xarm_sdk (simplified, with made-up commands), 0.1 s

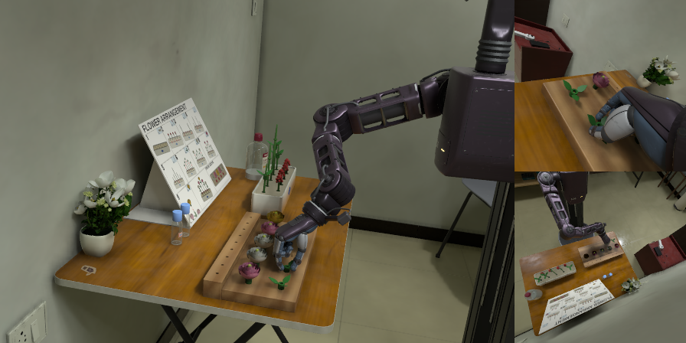R 435 140 43, 2 15 -99, 95 32 7, 5, tips 13 27 105, 13 53 105, 5 37 62, -8 34 55, -18 33 50. Base. Camera 419 1238 616, 9 -95 -31, -99 -11 7
arm.set_servo_cartesian([435.4, 140.5, 42.7, 176.2, -7.9, 109.2])
arm.set_gripper_position(57)
arm.move_thumb(12.8, 27.1, 104.8)
arm.move_index(12.9, 53.3, 105.3)
arm.move_middle(5.5, 36.9, 62.2)
arm.move_ring(-8.4, 34.1, 55.3)
arm.move_little(-18.2, 33.0, 49.6)
base.move(0.0, 0.0, 0.0)

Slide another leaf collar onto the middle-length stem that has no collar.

arm.set_servo_cartesian([435.4, 140.5, 42.8, 176.2, -7.9, 109.2])
arm.set_gripper_position(0)
arm.move_thumb(12.8, 32.5, 104.8)
arm.move_index(12.9, 49.0, 105.3)
arm.move_middle(5.4, 36.9, 61.5)
arm.move_ring(-8.4, 33.9, 55.0)
arm.move_little(-17.9, 33.5, 49.0)
base.move(0.1, -0.2, 0.0)
